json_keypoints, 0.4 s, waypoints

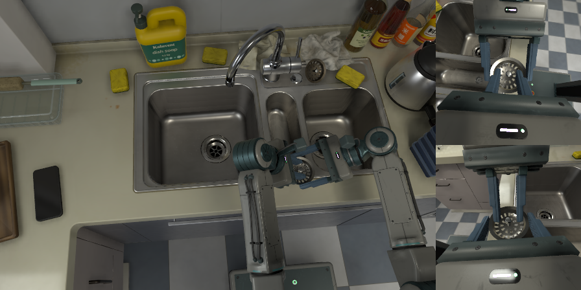R 474 34 922, -11 86 -50, 99 12 0, 76. L 474 41 936, 3 -67 -74, -100 -5 0, 30. Camera 216 277 1798, 37 -3 -93, -8 -100 0
{"right": {"points": [486.6, -69.6, 982.1, 426.2, 27.8, 922.4, 521.3, 39.6, 922.3]}, "left": {"points": [470.3, 120.6, 1025.1, 449.0, 39.4, 935.8, 499.1, 41.8, 935.7]}}

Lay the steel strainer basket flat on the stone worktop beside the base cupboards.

{"right": {"points": [486.6, -69.3, 982.1, 431.0, 28.6, 922.4, 516.5, 39.3, 922.4]}, "left": {"points": [470.1, 114.4, 1016.0, 448.9, 33.2, 926.6, 499.1, 35.7, 926.6]}}
